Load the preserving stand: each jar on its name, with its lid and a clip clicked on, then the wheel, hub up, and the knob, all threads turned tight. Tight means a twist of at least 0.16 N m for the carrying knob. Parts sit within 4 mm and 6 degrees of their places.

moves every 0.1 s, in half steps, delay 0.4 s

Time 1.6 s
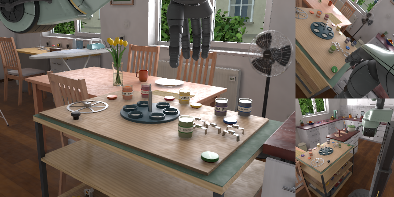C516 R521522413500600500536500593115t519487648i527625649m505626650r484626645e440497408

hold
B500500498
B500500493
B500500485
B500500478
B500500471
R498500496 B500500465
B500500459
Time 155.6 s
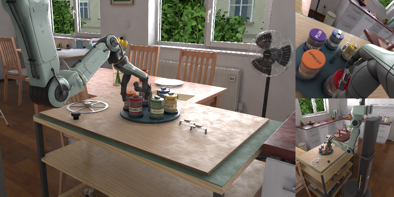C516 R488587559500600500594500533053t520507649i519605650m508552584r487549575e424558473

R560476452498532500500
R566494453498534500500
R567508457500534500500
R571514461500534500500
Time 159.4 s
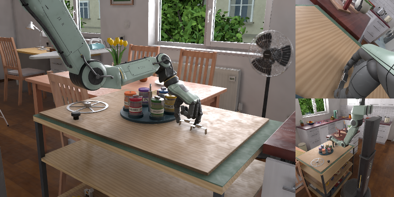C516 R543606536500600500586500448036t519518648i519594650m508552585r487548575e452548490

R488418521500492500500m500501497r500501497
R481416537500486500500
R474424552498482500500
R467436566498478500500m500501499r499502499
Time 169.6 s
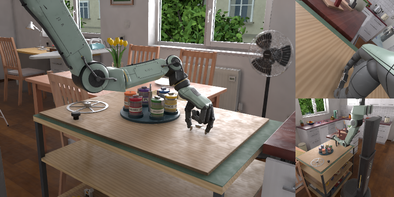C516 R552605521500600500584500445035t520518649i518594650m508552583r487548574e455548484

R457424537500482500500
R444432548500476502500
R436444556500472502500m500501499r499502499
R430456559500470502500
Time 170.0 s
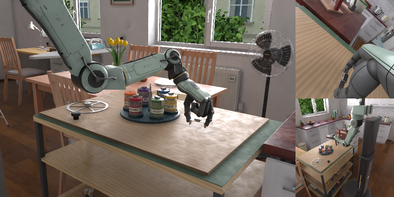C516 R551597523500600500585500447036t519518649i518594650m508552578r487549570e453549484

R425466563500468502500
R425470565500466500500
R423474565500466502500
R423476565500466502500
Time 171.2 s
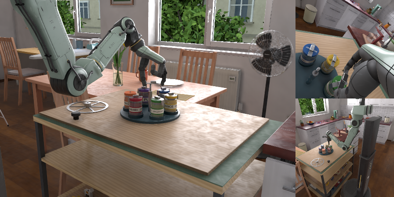C516 R505569561500600500599500514036t519518649i518594650m508554576r486551568e436553488

R449534542500478502500
R470546524502488502500
R487542509502494502500
R498528502
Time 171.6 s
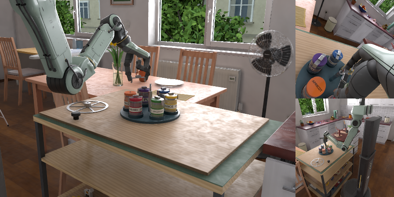C516 R488567575501600500592499538036t519518649i518594650m508554576r486551568e431553491

R500514500
hold
R500500500
hold
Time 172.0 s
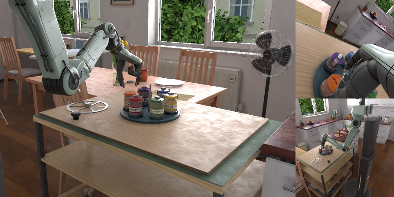C516 R480576582500600499587500549036t519518649i518594650m508554576r486551568e429554490

R502500500
R502506500
R502514502
R500522502
R500528500
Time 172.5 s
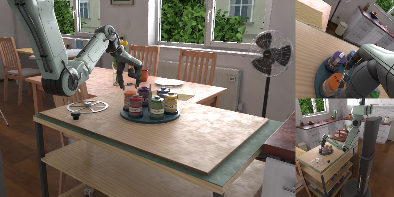C516 R480578582500600500587500549036t519518649i518594650m508554576r486551568e428554489

R500528500
R500524498
R500526500
R500530500
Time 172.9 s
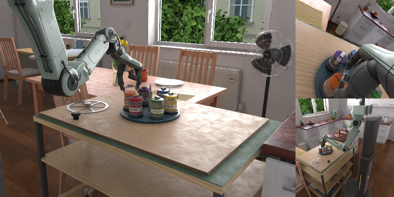C516 R480581582500600500587501549036t519518649i518594650m508554576r486551568e428554489

R498532498
R498538500
hold
R500532502
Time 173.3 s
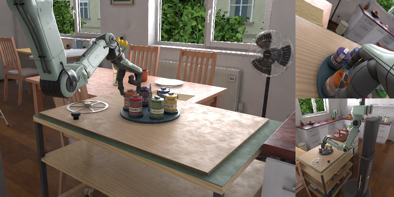C516 R481586582500600500587500549036t519518649i518594650m508554576r486551568e428555487

R500518502
R500502502
R500492502
R498484502
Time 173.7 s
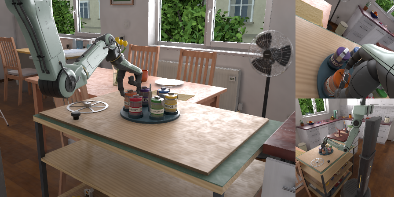C516 R481586582500600501587499549037t518518648i518594650m508554576r486551568e428555487

R498484500
hold
hold
hold
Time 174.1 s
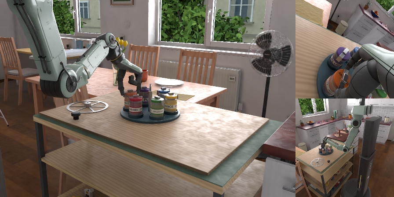C516 R481586582499600500587501549037t519518648i518594650m508554576r486551568e428555487

R502502500
R500506498t502530494i504471494
R500506498t501510499i502490499
R500504498t500499500i500501500
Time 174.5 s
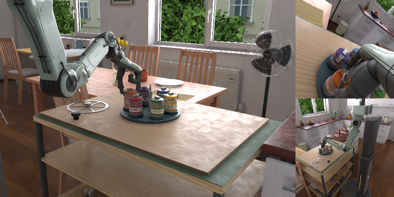C516 R480584582500600500587500549037t519518649i518594650m508554576r486551568e428555487

R500504500
R500504500i500501500
Rt500500499
Rt500498500i500503500
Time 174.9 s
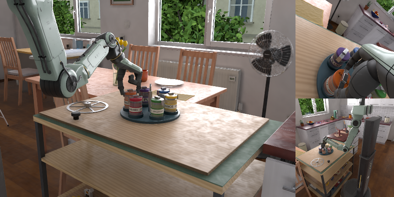C516 R481585582500600500587500549037t519517649i518594650m508554576r486551568e428555487

Rt500494500i500506500m500499504r500499503
Rt500491500i500510500m500499508r500498507
Rt501494500i501506500m500498509r501497508
R500496500t501498500i501502500m500500507r501498508
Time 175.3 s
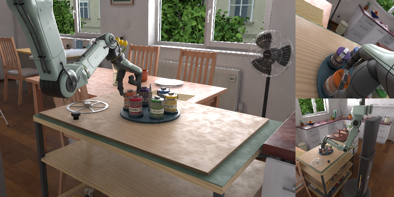C516 R481586582500600500587500549041t519515648i519596650m508554576r486551568e428555487

R500480500m500500506
R500458500r500500503
R500438500
R500428500
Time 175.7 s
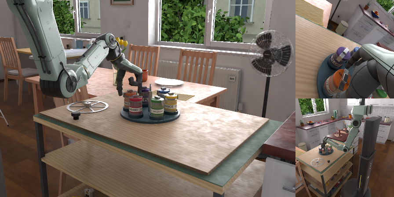C516 R481586582500600500587500549052t519507648i519605650m508552584r487549575e428555487

R500436500r500500501
R500450500
R500474500
R500492500
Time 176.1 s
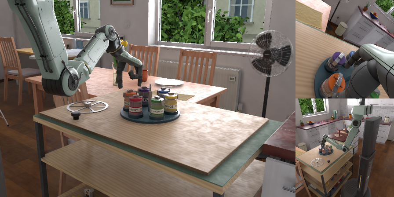C516 R481575582500600500587500549051t520508648i520604650m508552589r487548579e429554489

hold
hold
hold
Rt500498501i501504501m499500507
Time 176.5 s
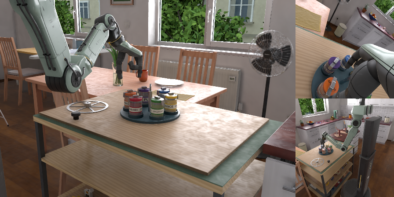C516 R481567582500600500587500549051t520508648i520604650m508552589r487548580e430552493

Rt500491501i505511501m498508530
Rt500484500i507517500m498537553
Rt500482498i507516498m499567551
Ri507510498m499558529
Rm503540508
Rm502517500
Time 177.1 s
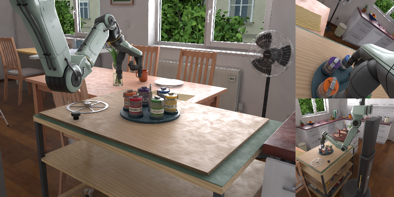C516 R481567582500600500587500549056t520505649i521609651m508552599r487548580e430552494

hold
hold
hold
R486508505500496500500t500508501i500498500m500496500
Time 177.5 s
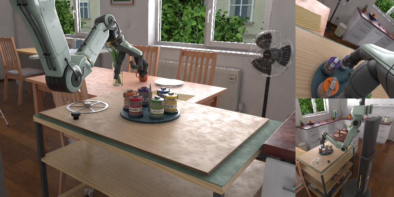C516 R481567582500600500587500549112t520488647i530622650m506617650r487548580e430552494

R467518512500490500500t500512501i500495500m500493500
R445526518500484500500t500514501i500492499m500490500
R430534523500482500500t500512500i501495498m500489500
R422540524500480500500t500511500m500489500
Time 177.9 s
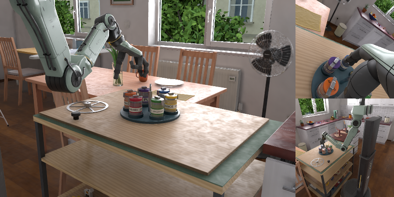C516 R481567582500600500587500549115t519487647i530622650m508626650r487548580e430552494

R418540526502478500500t500511500i500496499m500489500
R418540526502476500500t500511500i500493500m501489500
R418540526500476500500t500512500i500490500m501489500
R418540528500478502500t500511500i500489500m500489500
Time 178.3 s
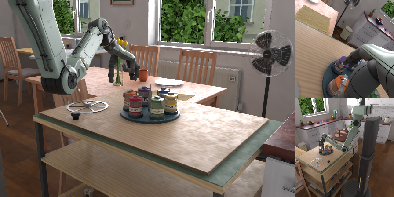C516 R469572586500600499581500558093t520502649i530612651m508616650r487548580e426554491

R420542526502478502500t500502500i500489500m500489500
R422542524502478502500t500501500i500489500m500495500
R428540523500480500500t500501500i500495500m500495500
R440536520500484500500i500495500
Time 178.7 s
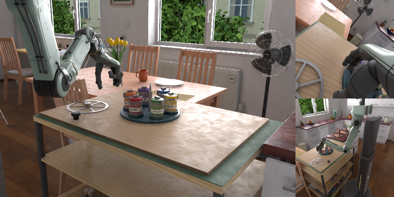C516 R451581592501600499570500572069t520515648i531605650m508602650r487548580e421555488

R455530515502486502500t500503500
R471524510502490502500t500507499i500495499m500496499r500500499
R486518505t499500500i500499500m500499500r499500500
R494508502t500504500i500498500m500498500
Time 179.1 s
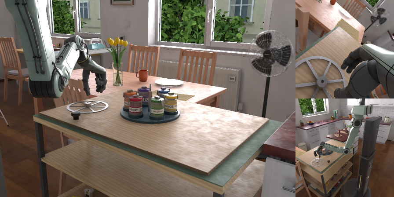C516 R433591597501600499557500582053t520520649i531592650m508592650r487548580e417555487

Rt500498501i500501501m500502501
R500500500i500501500
R500500500t500498500m500501500r501500500
R500502500
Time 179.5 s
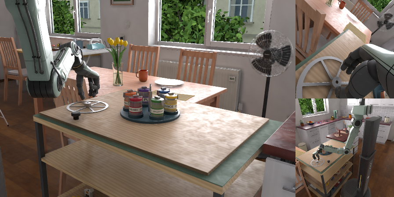C516 R426596600500600500551500586044t520525648i531588649m508588649r487548579e416555487

R500510500
R500518500
R500526500
R500532500t500502500i500499500m500498500
R500528498t500505500i500495500m500495500
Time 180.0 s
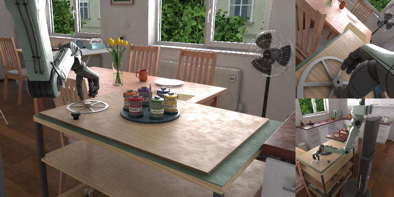C516 R426597600500600500551500586047t519523649i531590650m508590650r487548580e416555487

R500520498
R500512500t500504500i500496500m500495500
R500508500t500504500i500496500m500495500
R500504500i500496500m500495500
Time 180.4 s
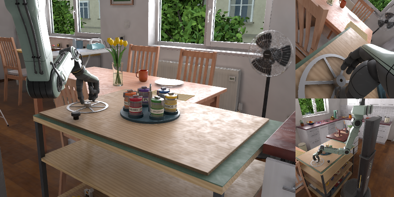C516 R426602600500600500551500586047t519523649i531590650m508589650r487548580e416556486

Rt500504500i500496500m500495500
Rt500504500i500496500m500495500
Rt500504500i500496500m500495500
Rt500504500i500496500m500500499
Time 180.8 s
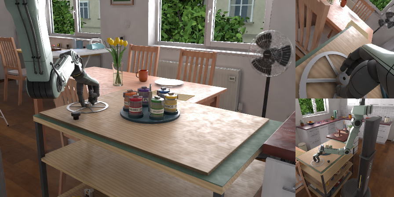C516 R426606600500600500551500586036t520528649i531584650m508583650r487548580e416556486

Rt500499500i500495500m500501500
Ri500495500
Ri500498500
R502498500t500508499i499498499m500497499r500500499
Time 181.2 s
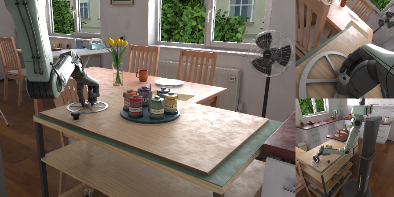C516 R426606600500600500551500586027t520532649i531579650m508578650r487548580e416556486

R502482500t501512498i499497499m500495498r500500496
R504458498
R512432497t500511497i499495498m500495498r500500496
R523418494t500508498i500496499m500496499r500500497
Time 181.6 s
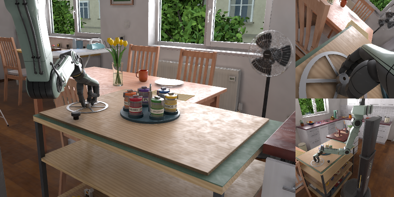C516 R426606600500600500551500586027t520531649i531575650m508579650r487548580e416556486

R539416489500502500500t500506498i500497499m500497499r500500497
R555420484498504500500t499494503i501502502m500501502r500500505
R570430481498506500500t499496503i501500502m500499502
R578442478498506500500m500498502
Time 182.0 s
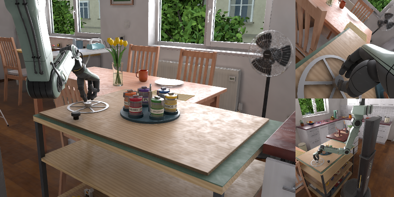C516 R427597599500600500551500586012t520542647i530572649m508574648r487548576e416556486

R568462479498506500500t500504500i500495500m500496500
R535484490t500506500i500494500m500495500
Ri500494500m500495500
Rt500504500i500494500m500495500
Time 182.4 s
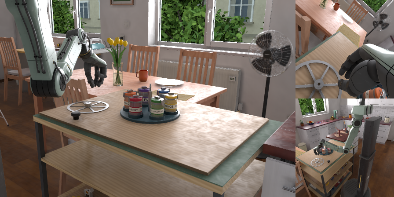C516 R439580596500600500554500584012t519541648i531572650m508573649r487548578e419555489

R496502502500500500500t500496500i500504500m500502500
R486512503t500492500i500510500m500507500
R471526508500498500500t500489500i500514500m500511500
R455542513500496500500t500488500i500513500m500512500
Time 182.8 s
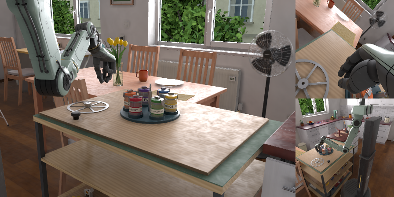C516 R448575593500600500556500583001t519546649i531566650m508568650r487549580e422554489

R443552516500494500500t500488500i500511500m500512500
R441556518t500488500i500511500m500511500
R445554516502496500500t500490500i500510500m500510500
R457548511502496500500t500493500
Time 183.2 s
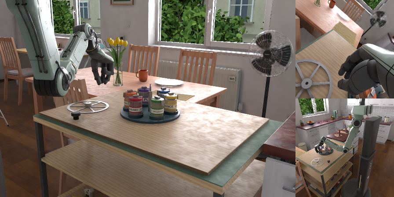C516 R444578594500600500555501583013t519540649i531572650m508572650r487549580e421555489

R469540508
R481528507500498500500
R492518503
hold
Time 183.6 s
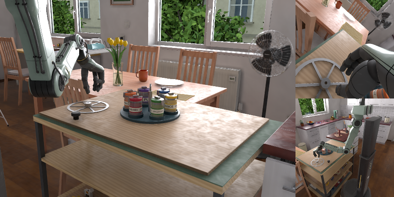C516 R431590598500600500552500585041t519526649i531586650m508587650r487549580e417555487

hold
hold
hold
R500510500
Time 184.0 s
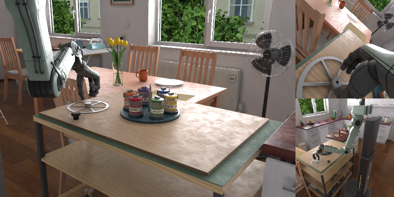C516 R427597600500600499551500586048t519523649i531590650m508590650r487549580e416555487

R500522500
R500528498
R500530500t500503500i500497500m500498500
R500528500t500506500i500494500m500495500
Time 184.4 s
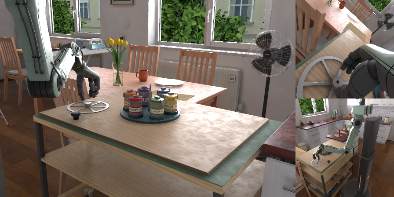C516 R427597599500600500551500586048t519523649i531590650m508590650r487549580e416555487

R500522500i500494500
R500512500t500505500i500493500m500495500
R500508498t500504500i500493500m500495500
Rt500504500i500493500m500495500
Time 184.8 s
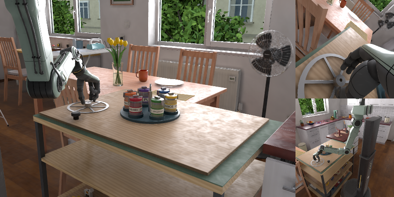C516 R427602599500600499551500586047t519523649i531589650m508590650r487549580e416556486

Rt500504500i500493500m500495500
Rt500504500i500493500m500495500
Rt500505500i500498499m500495500
R500500500t500499500m500495500
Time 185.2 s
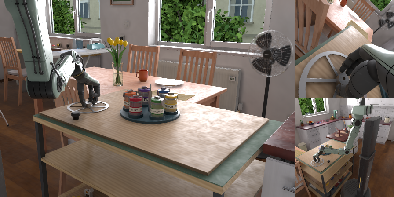C516 R427606599500600500551500586033t519530649i531581650m508583650r487549580e416556486

Rt501507498i499493498m500497499r500500499
Rt501515496i498489498m499495497r500500496
Rt501517496m499494497
R500498500t501515496r500500496
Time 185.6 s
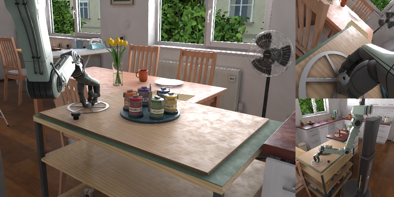C516 R427606599500600500551500586025t519532649i531575651m508578650r487549580e416556485

R500480498r500500497
R504458498r500500497
R512432497t502516495i498490496m500494497r500500497
R523414494500502500500t502518495i498489496m500493497r500501497
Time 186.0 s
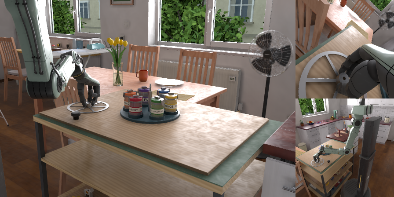C516 R427606600500600500551500586023t519533649i531574651m508577650r487549576e416556486

R539410489500504500500t502520494i498488496m500492496r500501497
R553416486500504500500m500492497r500501497
R568426481500504500500t503520494r500501497
R578438478500506500500
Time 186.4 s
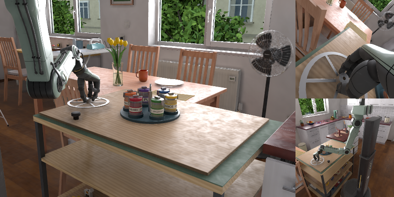C516 R428598599500600500551500586022t519534648i531574651m508577650r487549573e416556486

R586452476498506500500
R590462474498506500500r499502499
R592468473500506500500
R592472473500506498500
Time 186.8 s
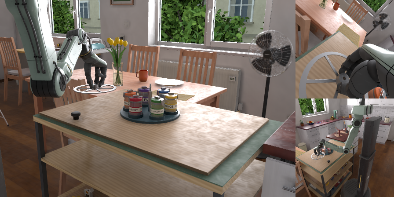C516 R439580596500600500554500584022t519534648i531574650m508577649r487550569e419555488

R592476471498508498500
R592476471500508500500
R594476473500506500500
R594480473500506498500
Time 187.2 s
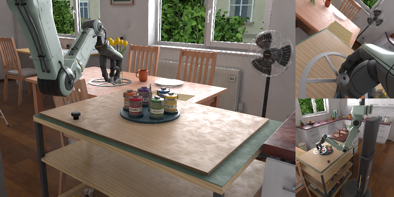C516 R459571590499600500557500582022t519534648i531574650m508577649r486552567e425554489

R592486471500508498500
R588488472500508498500
R574496477
R557506482498504500500
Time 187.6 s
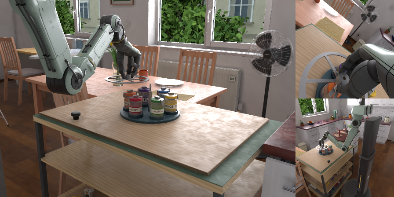C516 R480566584499600500561500579022t519534648i531574650m508577649r486552567e433553491

R535512490
R516514495500502498500
R504510496
hold
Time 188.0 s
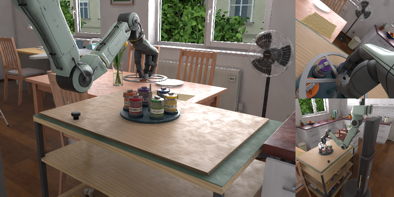C516 R499564578500600500565500576022t519534648i531574650m508577649r486552567e441551491

hold
hold
R498504502
R498508504
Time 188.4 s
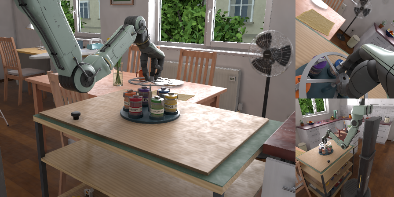C516 R504567577500600500566500575022t519534648i531574650m508577649r486552567e442551491

R498510502
R498508500
R500510500
R500510500
